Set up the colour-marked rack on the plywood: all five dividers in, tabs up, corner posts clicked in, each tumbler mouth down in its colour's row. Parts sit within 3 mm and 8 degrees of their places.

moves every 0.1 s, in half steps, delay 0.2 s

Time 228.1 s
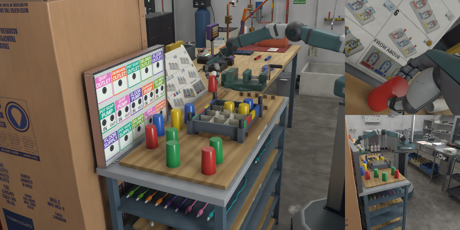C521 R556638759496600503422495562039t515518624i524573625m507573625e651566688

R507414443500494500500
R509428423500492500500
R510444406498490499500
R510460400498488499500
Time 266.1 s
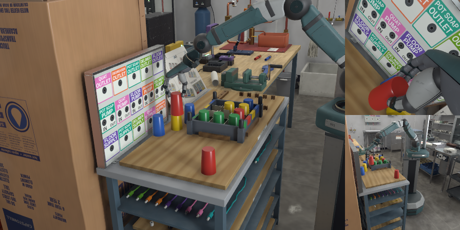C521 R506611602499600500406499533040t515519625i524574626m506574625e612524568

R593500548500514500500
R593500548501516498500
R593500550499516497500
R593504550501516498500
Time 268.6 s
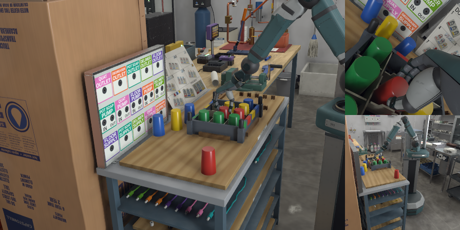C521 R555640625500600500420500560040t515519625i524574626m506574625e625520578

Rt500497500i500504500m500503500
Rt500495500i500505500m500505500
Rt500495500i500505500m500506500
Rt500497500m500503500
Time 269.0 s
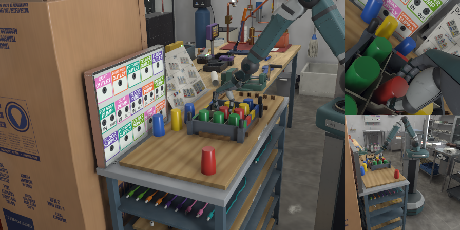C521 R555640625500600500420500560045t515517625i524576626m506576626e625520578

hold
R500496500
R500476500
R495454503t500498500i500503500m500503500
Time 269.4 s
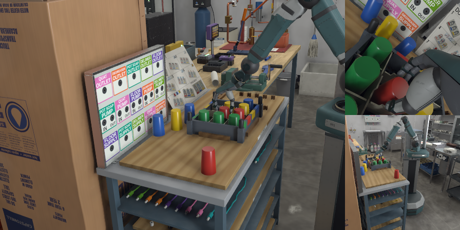C521 R555640625500600500420500560052t515513625i524580626m506580626e625519578

R469450517500498500500
R439460532i500502500m500502500
R421480541500498500500
R416492543
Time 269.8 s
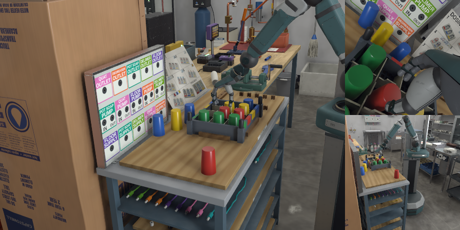C521 R550632627500600500419500559056t515511625i524582626m506583626e626519577

R416496543502498501500
R413500545502498501500
R413508545502498501500
R421516541
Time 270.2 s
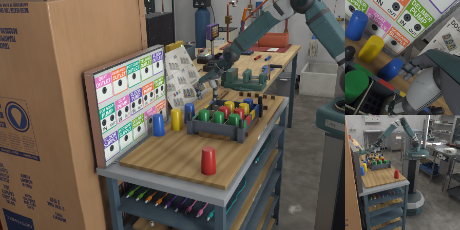C521 R532630637501600500418501558056t515511625i524583626m506583626e615528583

R442524529501498503500
R465528518
R485520508
hold
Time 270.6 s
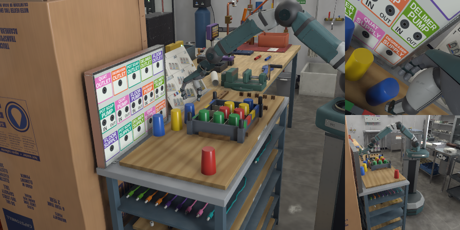C521 R518634645500600500417501556056t515511625i524583626m506583626e606539589

R500500500
hold
R500502500
R500514500
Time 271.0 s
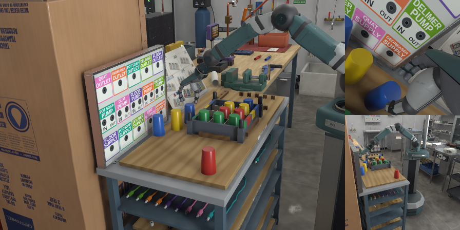C521 R516635646500600500417500556056t515511625i524583626m506583626e606539589

R501524498
R501530498
R502528501
R502516501
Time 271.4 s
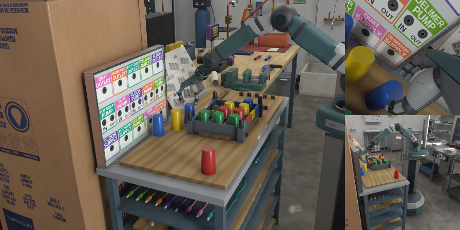C521 R516639645500600500417500556056t515511625i524583626m506583626e605541590

hold
hold
R500500500t500505500i500495500m500495500
hold
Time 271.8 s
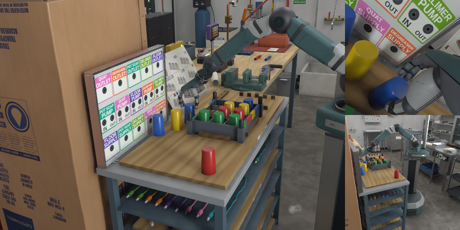C521 R517642645500600500417500556056t515511625i524583626m506583626e604542590

Rt500505500i500495500m500495500
Rt500504500i500495500m500495500
Rt500504500i500495500m500494500
Rt500504500i500494500m500494500
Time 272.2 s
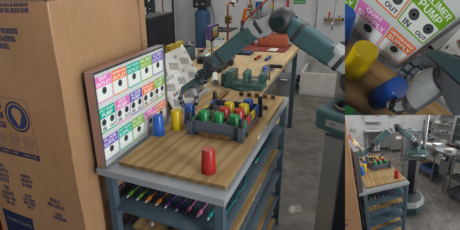C521 R516642646500600500417500556045t515517625i524576626m506576626e604542590

Rt500500499i500494500m500499500
Rt500504499i500499499m500499499
Rt501510498i499498499m500497498
Rt501512498i499498499m500496498
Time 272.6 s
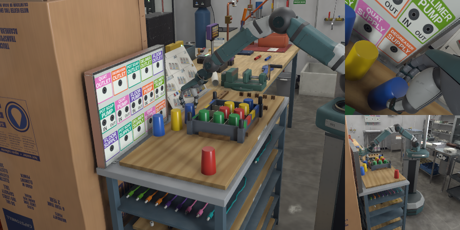C521 R516642646500600500417500556041t515516624i524572626m506573626e604542590

R500496500i499496500m500495499
R500472500t501510499i500495499
R502446501
R512422502500502500500
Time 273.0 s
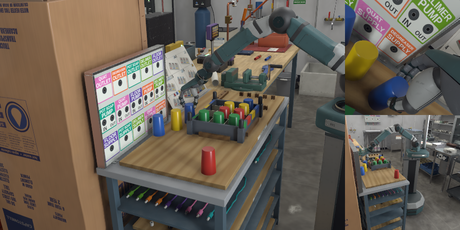C521 R516640646500600500417500556039t515519624i524574626m506574625e605541590

R524408504
R542410508500506500500
R561424512498508499500
R579442516499510497500
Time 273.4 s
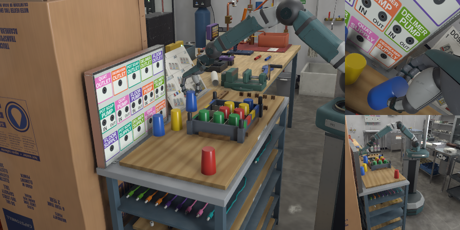C521 R522622646499600500419499558039t515519624i524573625m506573625e612531586

R590460520501512498500
R596478522500514500500
R600492521500514500500
R600500521501514498500
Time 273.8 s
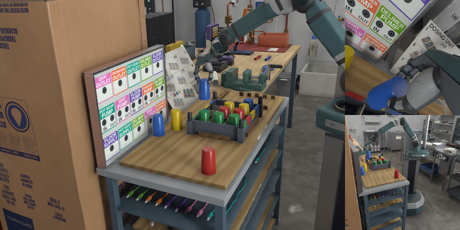C521 R540613650499600500424500565039t515519624i524573625m506573625e625521582

R602504524499516497500
R600516523498518499500
R592528521500516500500
R566538516501510498500
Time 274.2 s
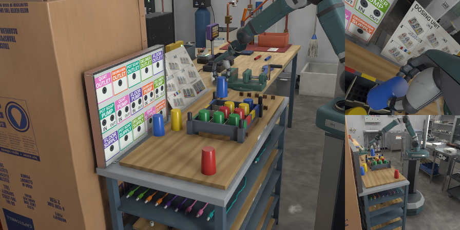C521 R561614654499600500433500574039t515519624i524573625m506573625e635516580

R539540511501506498500
R517528506
hold
hold
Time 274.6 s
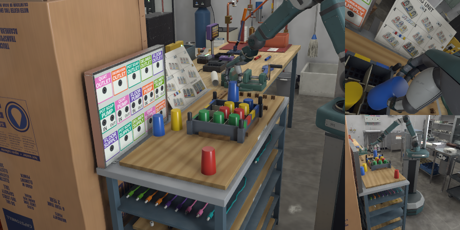C521 R571621656500600500437500577039t515519624i524573625m506573625e637516581

hold
R499526502
R501554504498502499500
R501570503
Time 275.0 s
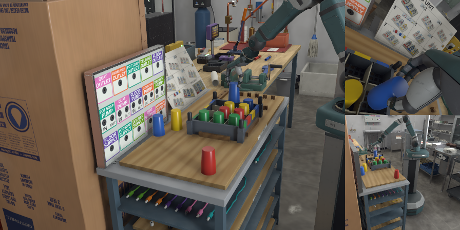C521 R571624656500600500437500577039t515519624i524573625m506573625e636517582

R500572500500500500500
R499560497
R501540498
R501520498
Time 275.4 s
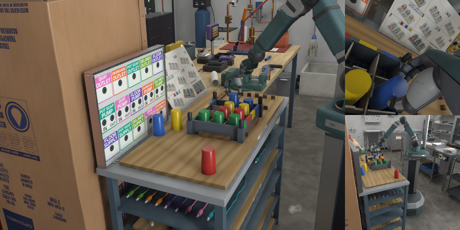C521 R571638656500600500437500578039t515519624i524573625m506573625e631522589

hold
hold
hold
Rt501508499i499496500m500496499
Rt500503500i500499500m500499500
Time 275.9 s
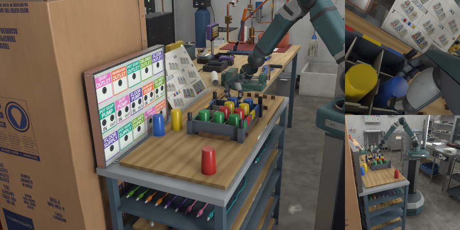C521 R571640656500600500437500578039t515519624i524573625m506573625e630523590

Rt500499500i500501500m500501500
Rt500497500i500503500m500503500
Rt500495500i500505500m500505500
Rt500495500i500505500m500506500
Rt500498500m500504500
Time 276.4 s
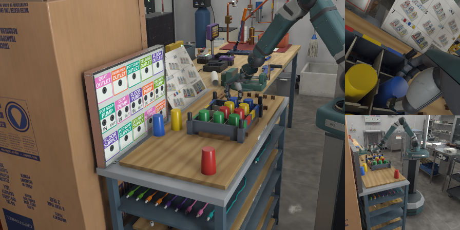C521 R571640656500600500437500578044t515516624i524575625m506576625e630523590

hold
R500496500
R499472496
R495450484500496500500t500498500i499503500m500502500
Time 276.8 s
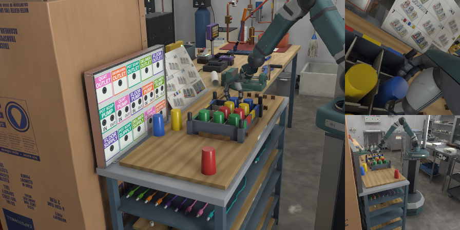C521 R571640656500600500437500578052t515513624i524579625m507580625e630523590

R485448451500490500500
R472462419500484500500t500498500m500502500
R465480404500480500500i500501500
R465492397500480500500
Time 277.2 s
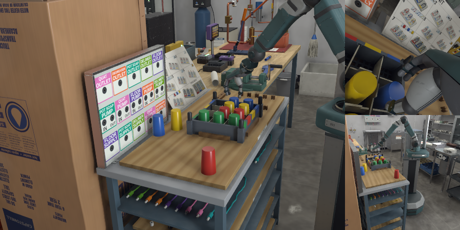C521 R569631649500600500433500575055t515512624i523582625m507582625e633517581

R464498395500478500500
R462500394500476500500
R462502392498476499500
R462500392498476499500
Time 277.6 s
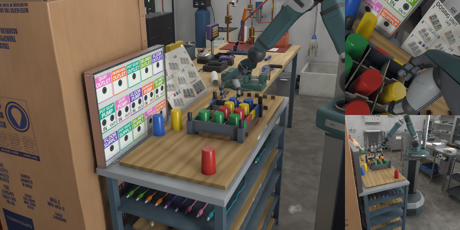C521 R562630628500600501422500563056t515511624i523583625m507583625e634514572

R462500392497476501500
R460500392499476502500
R460500392500474500500
R463500390498474499500
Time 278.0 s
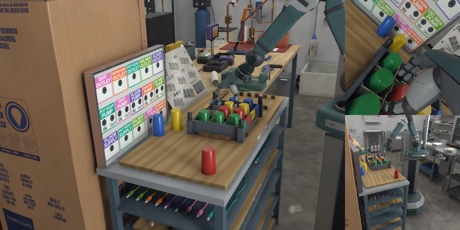C521 R554630606500600500412500548056t515511624i524583625m507583625e634513565

R463500390498474499500
R463500390498474499500
R463500390499474502500
R461500390499474502500
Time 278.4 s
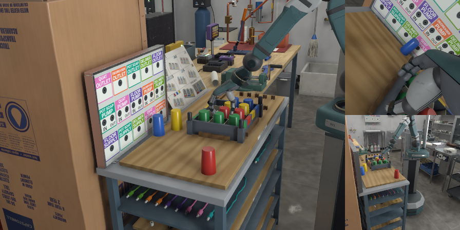C521 R546630584501600500404500530056t515511624i524583625m507583625e632512560

R462500388498474499500
R464500389498476499500
R465500391497476501500
R465500391499476502500
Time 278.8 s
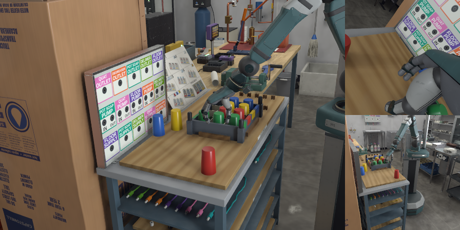C521 R538630562501600501401501511056t515511624i524583625m507583625e628514554

R463506390500478500500
R466512396498480499500
R474524420497484501500
R484532446499490502500
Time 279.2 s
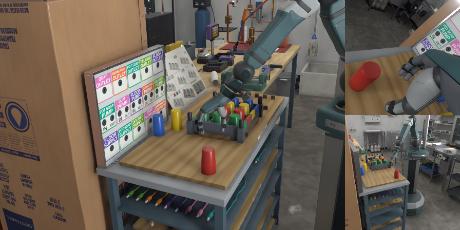C521 R531630540500600500400501494056t515511624i524583625m507583625e621517548

R492522472
R498508489
hold
R501500498500500500500
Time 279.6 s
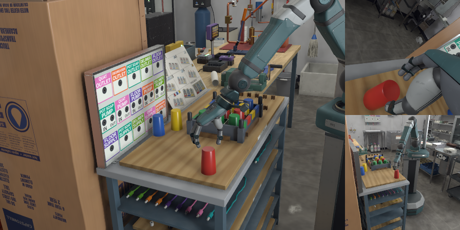C521 R528635530500600500401500487056t515511624i524583625m507583625e617519545

R501502498
R500512500
R500524500
R500532500
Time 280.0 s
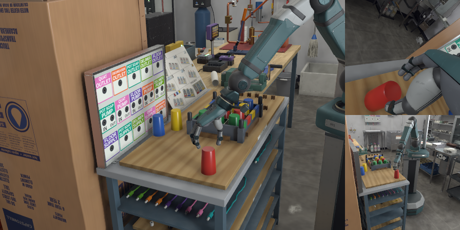C521 R528635530500600500401500487056t515511625i524583625m507583625e617519545

R500530500
R500516500
hold
R500500500
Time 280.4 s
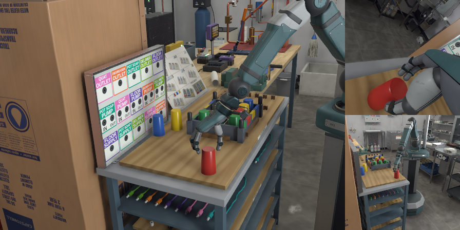C521 R528642530500600500401500487056t515511624i524583625m507583625e613522545

Rt500505500i500495500m500495500
hold
Rt500505500i500495500m500495500
Rt500504500i500495500m500495500
Rt500504500i500495500m500495500
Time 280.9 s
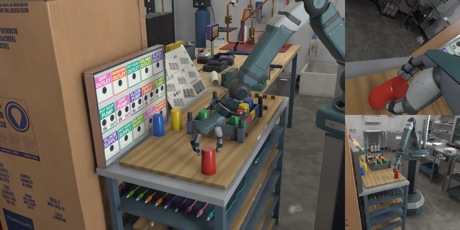C521 R528642530500600500401500487048t515515625i523578625m507578625e612522545

Rt500504500i500495500m500495500
Rt500499500i500495500m500499500
Rt500503499i500499499m500499499
Rt501508499i500498500m500497499
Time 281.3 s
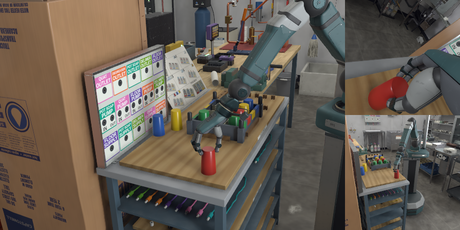C521 R528642530500600500401500487041t515517625i524573626m506574626e612522545

Rt501512498i500497499m500495498
R500484500
R499458502t500511499i499494499m500494499
R501432511500502500500
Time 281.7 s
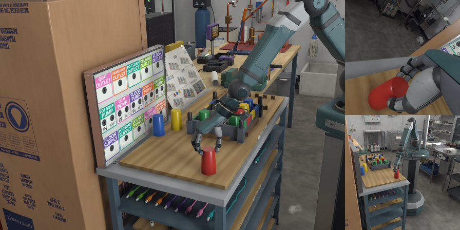C521 R528642530500600500401500487040t515519624i524573625m507574625e613522545

R504414525500506500500
R506412544500510500500t501511498
R507422566500514500500
R508440583500518500500
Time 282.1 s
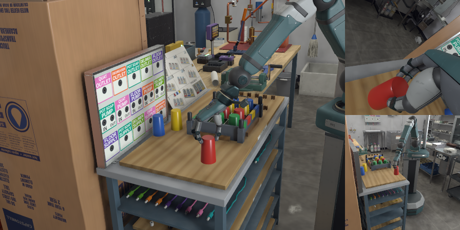C521 R528626533500600500401500490039t515519625i524573625m507573625e624515548

R508458596501520498500
R510470602501520498500
R510480607502522501500
R512490609500522500500
